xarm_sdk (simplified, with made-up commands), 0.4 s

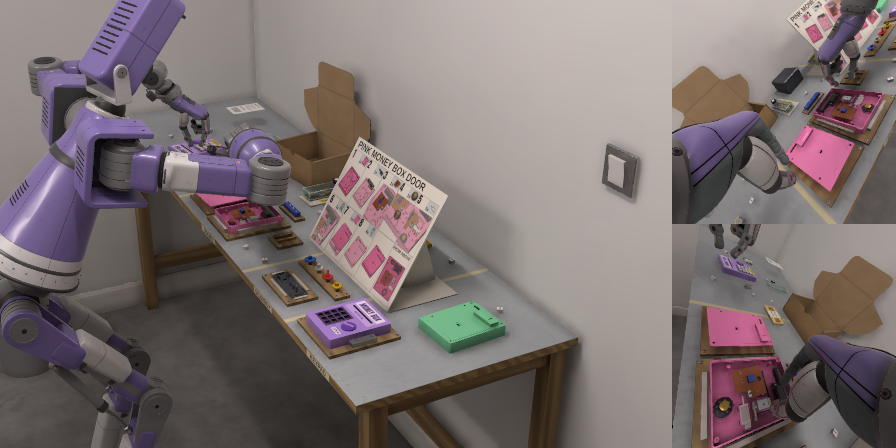R 471 78 101, 0 2 -100, 67 74 2, 13, tips 15 27 125, 15 67 126, 6 44 74, -10 40 66. L 406 337 171, 0 0 -100, -91 42 0, 4, tips 15 -33 125, 16 -61 126, 7 -44 74, -10 -40 66. Base. Camera -345 -2072 1122, 40 81 -44, 90 -45 0
right.set_servo_cartesian([470.8, 77.7, 100.8, 179.1, -0.9, 138.1])
right.set_gripper_position(118)
right.move_thumb(15.1, 27.0, 124.7)
right.move_index(15.2, 66.9, 125.8)
right.move_middle(6.4, 43.6, 74.1)
right.move_ring(-9.9, 40.3, 65.8)
left.set_servo_cartesian([406.2, 337.4, 171.0, -180.0, -0.1, -115.0])
left.set_gripper_position(37)
left.move_thumb(15.2, -33.0, 124.7)
left.move_index(15.6, -60.7, 125.8)
left.move_middle(6.6, -43.6, 74.3)
left.move_ring(-9.9, -40.4, 66.0)
base.move(0.0, 0.0, 0.0)

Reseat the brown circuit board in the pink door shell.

right.set_servo_cartesian([463.2, 105.2, 79.9, 176.9, -4.8, 112.2])
right.set_gripper_position(120)
right.move_thumb(15.2, 26.7, 124.7)
right.move_index(15.0, 67.1, 125.8)
right.move_middle(6.2, 43.1, 73.5)
right.move_ring(-9.9, 39.8, 66.2)
left.set_servo_cartesian([406.2, 337.5, 171.0, -179.9, -0.1, -115.0])
left.set_gripper_position(38)
left.move_thumb(15.3, -33.3, 124.8)
left.move_index(14.9, -60.5, 125.8)
left.move_middle(6.5, -43.7, 74.4)
left.move_ring(-9.9, -40.3, 65.6)
